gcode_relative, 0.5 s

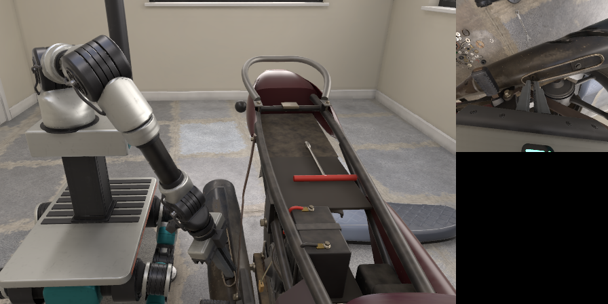R 251 449 434, -13 39 -91, -88 39 29, 9. Camera 988 416 1145, -90 3 -43, 4 100 0

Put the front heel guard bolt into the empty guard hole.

G91 G1 X-2.9 Y-6.1 Z-0.2 A9.2 B-3.7 C-3.2 S0.0
